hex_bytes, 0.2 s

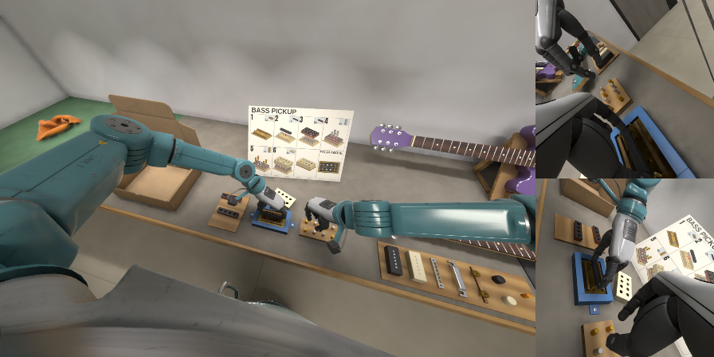R 144 521 253, 0 100 0, -49 0 87, 12, tips 15 28 124, 16 65 125, 6 44 74. L 16 588 318, 0 100 0, -96 -1 27, 44, tips 15 -6 124, 15 -87 125, 6 -45 62. Base. Head 16 50. Camera 1454, 0 77 64, 100 0 0

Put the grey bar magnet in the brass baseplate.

800800800800800800DFE8008008008008008008008008007F280380E800800800B16800800800800800800800800800800800800800800
